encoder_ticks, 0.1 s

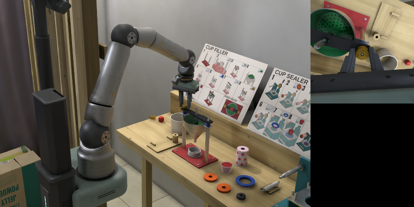R joints -20 23 -16 99 8 59 159, 545 68 231, 0 1 -100, -39 92 1, 27. Torso joints 503. Camera -679 -1346 1075, 55 73 -41, 80 -60 0
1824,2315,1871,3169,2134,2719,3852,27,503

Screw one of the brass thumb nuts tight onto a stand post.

1824,2314,1872,3172,2134,2717,3848,39,503
